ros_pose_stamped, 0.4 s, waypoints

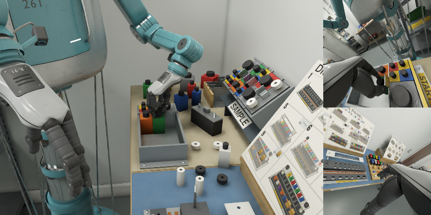R 507 -253 272, 0 0 -100, 100 0 0, 96, tips 15 -12 123, 21 106 124, 4 106 125. L 287 216 80, -5 0 -100, 21 98 -1, 14, tips 15 -26 124, 15 -65 126, 7 -45 63. Base. Camera 814 -390 512, -57 68 -46, 77 64 -1
right_pose: {position: {x: 0.5075, y: -0.2534, z: 0.2723}, orientation: {x: 0.707, y: 0.707, z: 0.000, w: 0.000}}
right_gripper: {position: 0.0960}
right_thumb: {thumb_x: 0.0150, thumb_y: -0.0120, thumb_z: 0.1231}
right_index: {index_x: 0.0212, index_y: 0.1056, index_z: 0.1243}
right_middle: {middle_x: 0.0040, middle_y: 0.1063, middle_z: 0.1253}
left_pose: {position: {x: 0.2874, y: 0.2158, z: 0.0797}, orientation: {x: -0.107, y: -0.994, z: 0.003, w: 0.023}}
left_gripper: {position: 0.0144}
left_thumb: {thumb_x: 0.0147, thumb_y: -0.0258, thumb_z: 0.1242}
left_index: {index_x: 0.0152, index_y: -0.0653, index_z: 0.1258}
left_middle: {middle_x: 0.0067, middle_y: -0.0452, middle_z: 0.0628}
base: {forward: 0.0000, left: 0.0000, turn_left: 0.000}

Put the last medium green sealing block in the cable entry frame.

left_pose: {position: {x: 0.2825, y: 0.2204, z: 0.1057}, orientation: {x: -0.107, y: -0.994, z: 0.003, w: 0.023}}
left_gripper: {position: 0.0133}
left_thumb: {thumb_x: 0.0147, thumb_y: -0.0271, thumb_z: 0.1242}
left_index: {index_x: 0.0153, index_y: -0.0664, index_z: 0.1258}
left_middle: {middle_x: 0.0067, middle_y: -0.0437, middle_z: 0.0718}
base: {forward: 0.0000, left: -0.0001, turn_left: 0.000}
